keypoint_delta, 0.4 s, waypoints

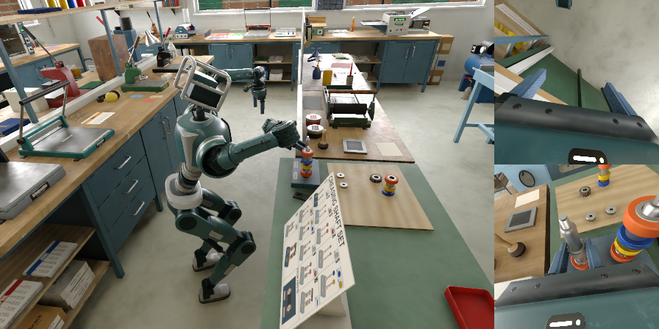R 256 691 1196, 83 54 -15, -19 1 -98, 31. L 43 645 1623, 0 100 0, -31 0 95, 110. Base. Camera 807, -2 54 84, 100 4 0

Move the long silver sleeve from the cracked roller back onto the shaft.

R501539501497500487502499512 L500501500500500501500500501 B500500500
